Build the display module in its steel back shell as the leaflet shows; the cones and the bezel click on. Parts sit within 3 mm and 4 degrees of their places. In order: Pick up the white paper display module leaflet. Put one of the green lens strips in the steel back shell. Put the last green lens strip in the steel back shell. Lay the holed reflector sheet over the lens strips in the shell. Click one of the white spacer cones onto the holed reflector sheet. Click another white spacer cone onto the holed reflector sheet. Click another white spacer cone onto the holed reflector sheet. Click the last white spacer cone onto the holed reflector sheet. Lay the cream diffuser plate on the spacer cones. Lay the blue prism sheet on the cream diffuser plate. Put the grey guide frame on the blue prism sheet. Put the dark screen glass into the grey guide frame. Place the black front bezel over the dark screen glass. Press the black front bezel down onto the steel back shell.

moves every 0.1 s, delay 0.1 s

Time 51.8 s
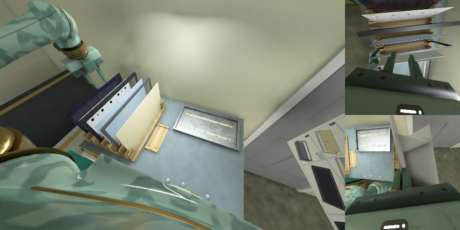C551 R636558259497590543599509487003e617514166 L423575354504599514567487573034e376535293 E522551

L478504504501517502500
L480505505501518502500
L481507506501518502500
L483508507500517502500
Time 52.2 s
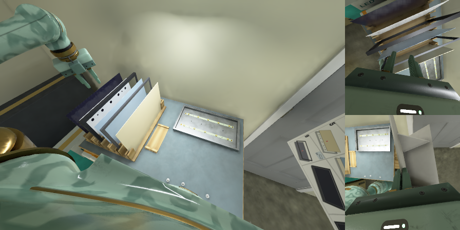C551 R636558259497590543599509487003e617514166 L414577357505599515584488553034e373534289 E522551

L483508508500517502500
L484509510501518502500
L485510511500518502500
L486510511500517503500
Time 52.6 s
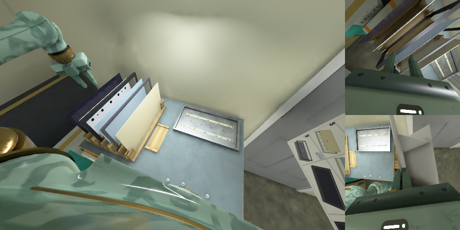C551 R636558259497590543599509487003e617514166 L407581361506599513595490528034e373534288 E522551

L488511512500517503500
L489512513499518502500
L490513514499518502500
L492514515499517502500
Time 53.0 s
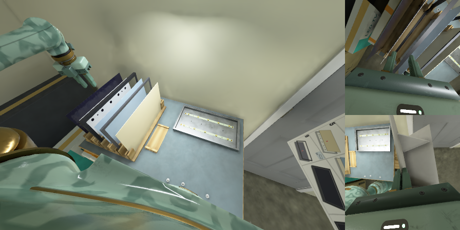C551 R636558259497590543599509487003e617514166 L402586366506599510600494502034e375536291 E522551

L493516516499517502500
L496519517498517502500
L500523518497517503500
L506529518496514503500
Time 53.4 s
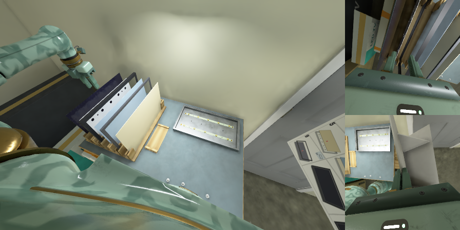C551 R636558259497590543599509487003e617514166 L400594374505600506597496476034e379539299 E522551

L510533516495511502500
L509525511497506501500e515508517
L506514506499502501500
L502505502
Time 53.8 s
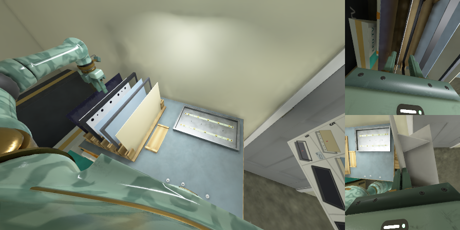C551 R636558259497590543599509487003e617514165 L403606379503600499593497463034e387544308 E522551

hold
hold
hold
L501511499
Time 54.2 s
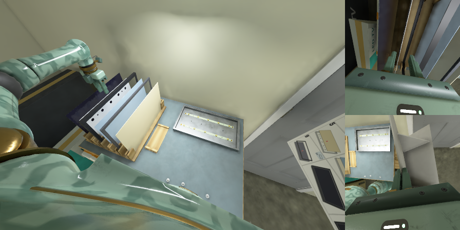C551 R636558259497590543599509487003e617514166 L403607380503600499593497463034e388545310 E522551

L501523499
L501526499
L500523500
L500518500
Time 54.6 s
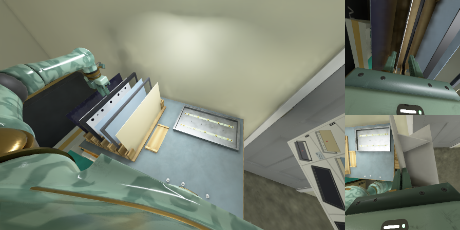C551 R636558259497590543599509487003e617514166 L404616379503600499593497463034e389547310 E522551

L501512500
L500506499
hold
hold
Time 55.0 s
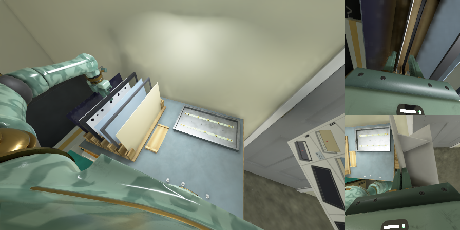C551 R636558259497590543599509487003e617514166 L404621379503600499593497463034e390549311 E522551

L500499500500500500466
hold
hold
hold
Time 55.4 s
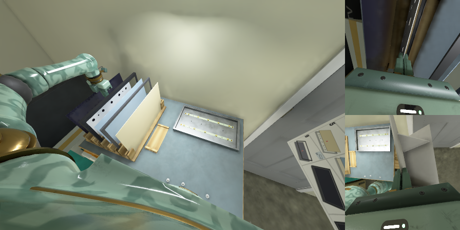C551 R636558259497590543599509487003e617514166 L404621380503600499593497463000e390549311 E522551

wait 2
L499487500
L499473500
L499461500
L500454500
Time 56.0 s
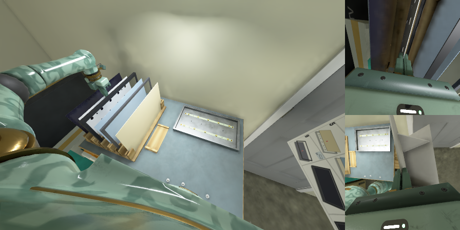C551 R636558259497590543599509487003e617514166 L404615380503600499593497463000e389547310 E522551

L504451501501500503500
L509452502502500506500
L513453503503500508500
L515454504504500509500
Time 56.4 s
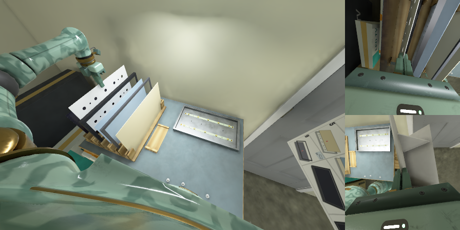C551 R636558259497590543599509487003e617514166 L406595380498600501593502463000e388542310 E522551

L516454504504500510500e509484511
L516454503503500510500
L516454503503500510500
L515454503504500509500
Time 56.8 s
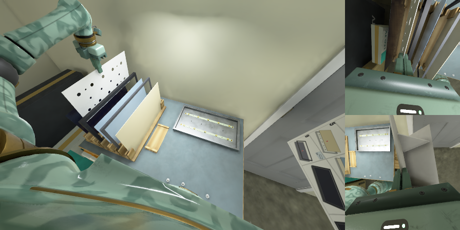C551 R636558259497590543599509487003e617514166 L412574382484598507592518464000e392535314 E522551

L513453503503500508500
L510453502502500506500e516470509
L505452501501500504500e512463501
L501454500e511463498
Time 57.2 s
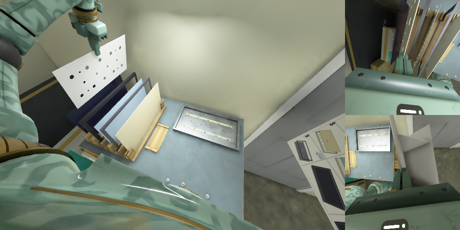C551 R636558259497590543599509487003e617514166 L418554383472595511589530465000e398525318 E522551

L499471499e507478498
L499490499e502494499
Le499499498
hold
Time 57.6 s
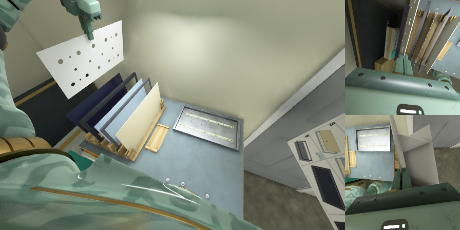C551 R636558259497590543599509487003e617514166 L419541383471595511588531465000e401515318 E522551

hold
hold
B500495500
B500487500
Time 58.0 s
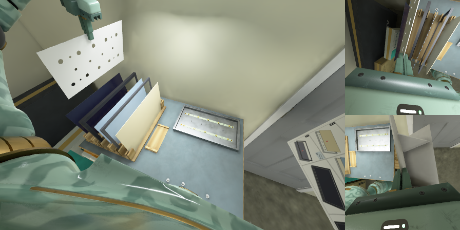C551 R636558259497590543599509487003e617514166 L419541383471595511588531465000e401515318 E522551

B500478500
B500470500
B500462500
B500458500
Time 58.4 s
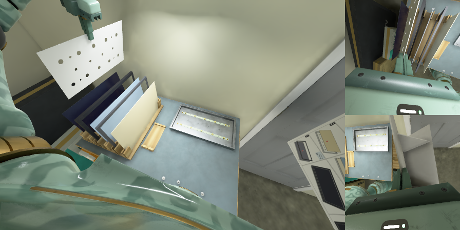C551 R636557259498590543599509487003e618514165 L419541383471595511588531465000e402515318 E522551

B500455500
B500454500
B500455500
B500458500
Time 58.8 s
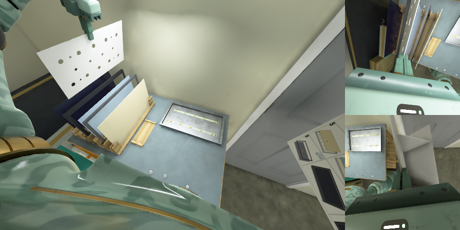C551 R636558259497590543599509487003e617514166 L419541383471595511588531465000e402515318 E522551

B500462500
B500469500
B500477500
B500486500
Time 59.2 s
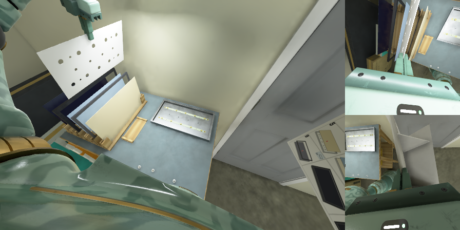C551 R636558259497590543599509487003e616514166 L419541383470595511588532465000e401515318 E522551

hold
hold
hold
hold
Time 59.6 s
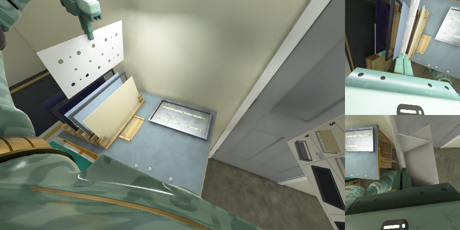C551 R636558259497590543599509487003e617514166 L419541383471595511588532465000e401515318 E522551

hold
hold
hold
hold
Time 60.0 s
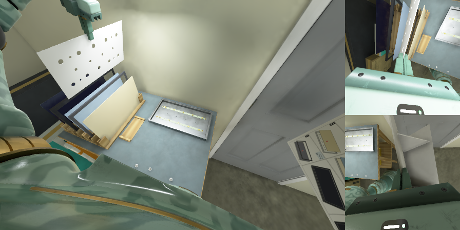C551 R636558259497590543599509487003e617514166 L419541383471595511588531465000e401515318 E522551

hold
hold
L518513492498495495500e499499498
L536528485497489489500e499501500
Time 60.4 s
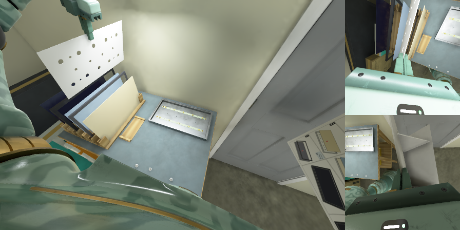C551 R636558259497590543599509487003e617514166 L419541383471595511588531465000e402515318 E522551

L542533483497487487500e498506501
L541534484497487487500e498510502
L541534484497487487500
L541534485498486487500
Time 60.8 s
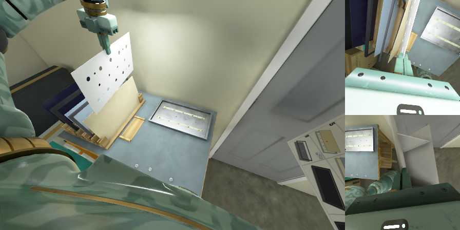C551 R636558259497590543599509487003e617514166 L435555376486599503597514480000e401517318 E522551

L541534486499486487500
L540535486500486487500
L539534488500486487500
L538532489501486487500
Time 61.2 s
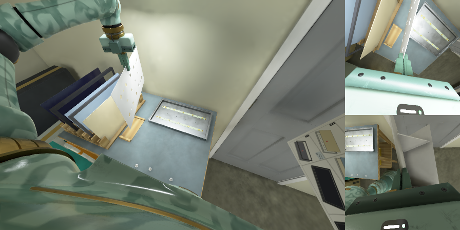C551 R636558259497590543599509487003e617514166 L453570370504600500600496501000e400524319 E522551

L537531490502486487500
L535530490502486487500
L533529491503487487500
L532528493504487487500
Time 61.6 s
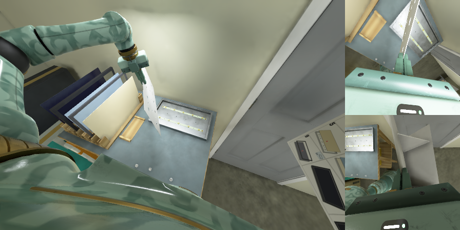C551 R636558259497590543599509487003e617514166 L469584366522597505595478521000e399531320 E522551

L530528494504486488500
L529527495505486488500
L527526496506487488500
L525526496506487488500
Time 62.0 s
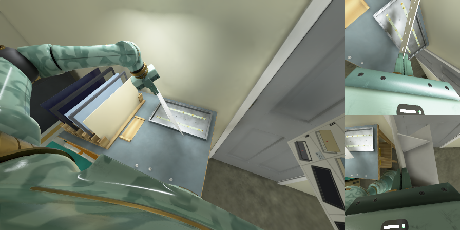C551 R636558259497590543599509487003e617514166 L483597363536592517583460538000e399537320 E522551

L524526497507487488500
L523526498508487488500
L520525498508488488500
L519525498509488489500
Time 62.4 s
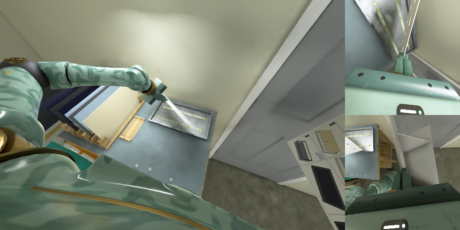C551 R636558259497590543599509487003e617514166 L493609362546582534567443548000e401545321 E522551

L517525499510488489500
L516525500510488489500
L514525500510488490500
L513525501511488490500
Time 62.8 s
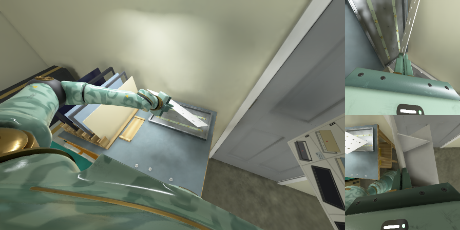C551 R636558259497590543599509487003e617514166 L501620362550569553548427549000e405560320 E522551

L511525502512488490500e516541488
L509525501513488491500e518540486
L508525501513489492500
L507526501513489492500
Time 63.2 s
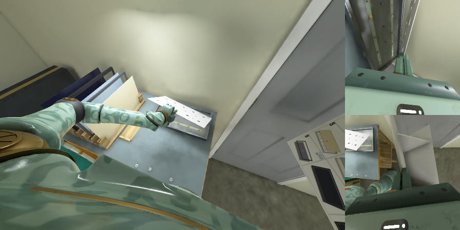C551 R636558259497590543599509487003e617514166 L506631362547551572528414542000e413577315 E522551

L506526502514489492500
L504527501514490493500
L503528500511492495500
L502527499507494497500
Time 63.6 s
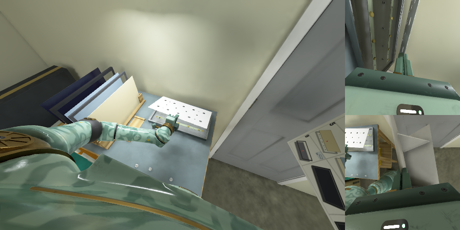C551 R636558259497590543599509487003e617514166 L509643363540530587513405528000e423593306 E522551

L500519499504497499500
L499510499
L499503500
hold
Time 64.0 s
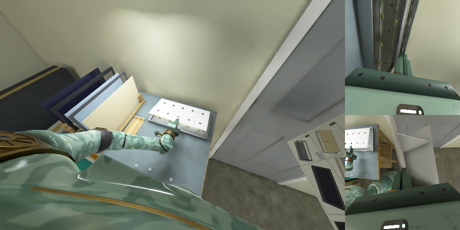C551 R636558259497590543599509487003e617514166 L509652362536523591509403521000e430599301 E522551

hold
L500500500
L500501500
L503507501
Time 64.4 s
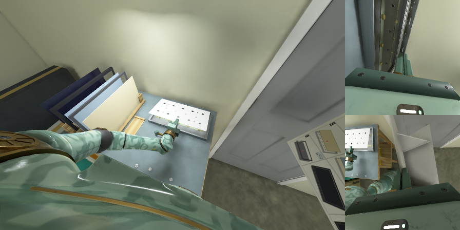C551 R636558259497590543599509487003e617514166 L509652362536523590509403522000e430599301 E522551

L506513502e514502501
L505513501
L502511501
L500511500499500500500
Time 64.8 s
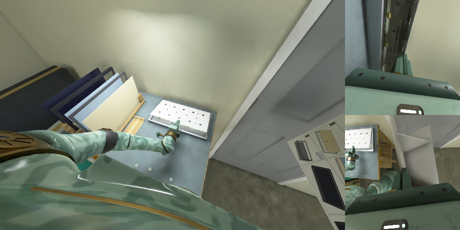C551 R636558259497590543599509487003e617514166 L511657363536522591509403521000e435600301 E522551

L500512501498500500534
L500509501
hold
hold
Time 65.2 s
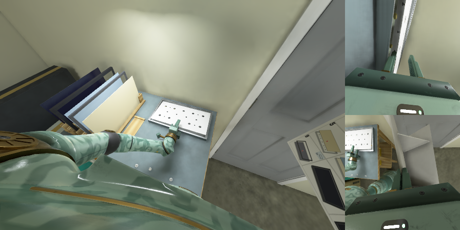C551 R636558259497590543599509487003e617514166 L511660363536523591508403521034e437602300 E522551

L499500500498500501500
L499500500493500503500
L499500501486500505500
L500499501483500506500
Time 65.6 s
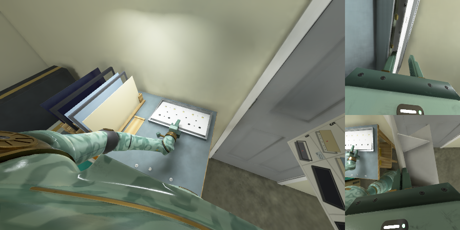C551 R636558259497590543599509487003e617514166 L511660363535531588511405529035e436601301 E522551

L500499500483500507500
L500500499483500507500
L500500498483500507500
L498502498483500507500e501485516
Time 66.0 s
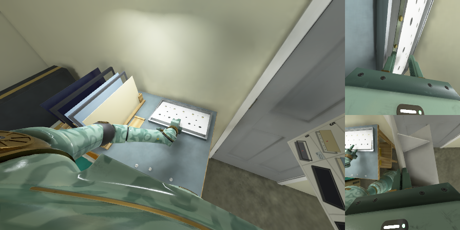C551 R636558259497590543599509487003e617514166 L511660363530556577521417552035e432596306 E522551

L498503498482500506500
L499503498482500506500
L499504497483500507500
L499505497483500507500
